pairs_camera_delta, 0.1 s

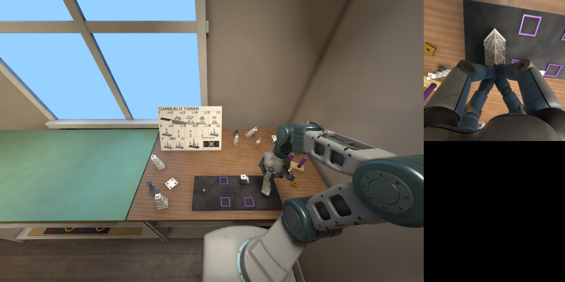R 270 159 671, 0 70 71, -80 -43 43, 2, tips 0 -9 156, 11 0 157, 0 12 156, -9 0 157. Base. Head 0 45. Camera 754, 0 -71 -71

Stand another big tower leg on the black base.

position x=-51 y=+13 z=-11 rotation rx=-0.3 ry=-11.1 rz=-10.5 grip=-2 thumb thumb_x=+0 thumb_y=+31 thumb_z=-25 index index_x=-47 index_y=+0 index_z=-47 middle middle_x=+0 middle_y=-46 middle_z=-45 ring ring_x=+47 ring_y=+0 ring_z=-48 | base forward=+0 left=+0 turn_left=+0.0
